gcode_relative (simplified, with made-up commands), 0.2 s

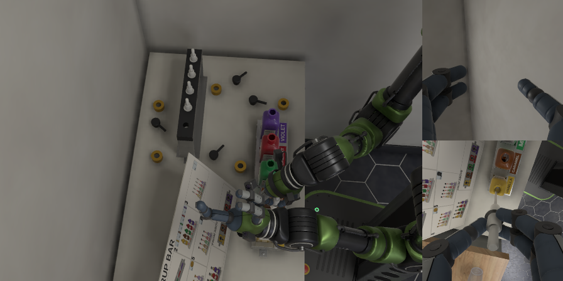R 361 187 385, 6 4 -100, -87 -49 -7, 8, tips 0 -13 145, 12 13 147, -12 10 146. L 462 324 691, 45 12 88, 85 23 -47, 63, tips 0 41 146, 12 -40 147, -12 -40 146. Base. Camera 393 579 1548, 13 -39 -91, -96 -29 -1

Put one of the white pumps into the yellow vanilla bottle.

T1 G91 G1 X-1.7 Y-3.5 Z-7.6 A0.0 B0.0 C0.0 S0.0
